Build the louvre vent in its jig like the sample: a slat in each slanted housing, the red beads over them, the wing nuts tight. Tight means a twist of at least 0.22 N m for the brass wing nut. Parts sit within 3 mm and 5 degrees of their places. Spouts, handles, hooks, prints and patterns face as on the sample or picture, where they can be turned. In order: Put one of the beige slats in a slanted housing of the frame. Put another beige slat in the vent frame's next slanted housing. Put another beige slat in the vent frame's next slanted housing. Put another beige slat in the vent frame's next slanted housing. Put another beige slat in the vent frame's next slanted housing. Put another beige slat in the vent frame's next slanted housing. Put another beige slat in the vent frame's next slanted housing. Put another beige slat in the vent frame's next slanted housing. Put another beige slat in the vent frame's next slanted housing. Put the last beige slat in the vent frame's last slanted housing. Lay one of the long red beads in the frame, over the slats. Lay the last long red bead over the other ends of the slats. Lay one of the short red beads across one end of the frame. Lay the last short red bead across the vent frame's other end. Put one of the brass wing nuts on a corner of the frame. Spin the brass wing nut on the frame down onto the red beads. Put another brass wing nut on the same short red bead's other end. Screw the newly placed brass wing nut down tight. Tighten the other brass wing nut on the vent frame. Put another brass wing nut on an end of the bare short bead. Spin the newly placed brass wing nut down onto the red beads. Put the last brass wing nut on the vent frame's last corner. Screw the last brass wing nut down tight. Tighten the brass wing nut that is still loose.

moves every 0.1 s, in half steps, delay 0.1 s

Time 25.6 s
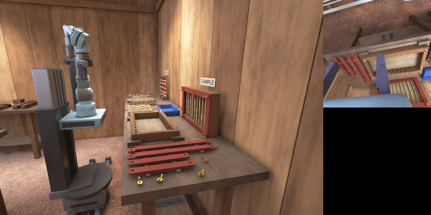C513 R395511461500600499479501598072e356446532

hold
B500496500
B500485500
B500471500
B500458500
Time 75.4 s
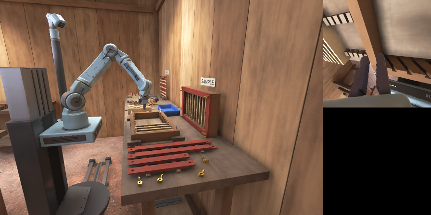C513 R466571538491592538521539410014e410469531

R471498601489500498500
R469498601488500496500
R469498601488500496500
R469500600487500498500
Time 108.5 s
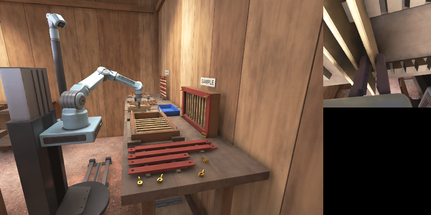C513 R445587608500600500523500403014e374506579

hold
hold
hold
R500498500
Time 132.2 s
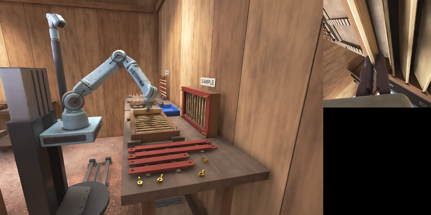C513 R474573525485577562517564425006e428481525

R495520516
R495526523
R495532527
R493534530
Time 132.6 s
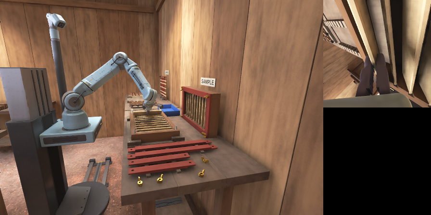C513 R473578529485577562517564425006e429483528

R493534528
R494530525
R496524518
R497512510
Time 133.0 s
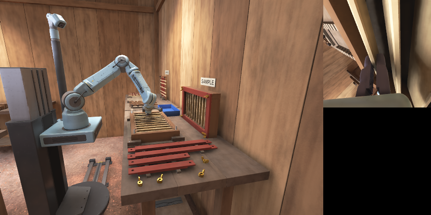C513 R472585535485577562518564425006e430488533

hold
R500500500
hold
R500500500502500499510
R500500500500500500508
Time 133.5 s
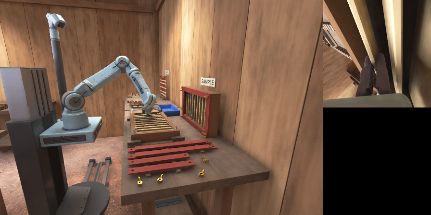C513 R472586536485577563517564425006e430489534

R500500500500500500500
hold
hold
R502494493
R504486486
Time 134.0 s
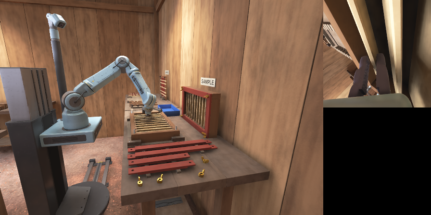C513 R472586536485576563518565426014e430489533

R507472472
R509458463
R509452459
R510454461
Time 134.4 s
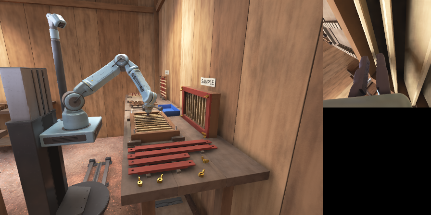C513 R473580530485576563518564426014e430485529

R507466472
R504480482
R502490493
hold
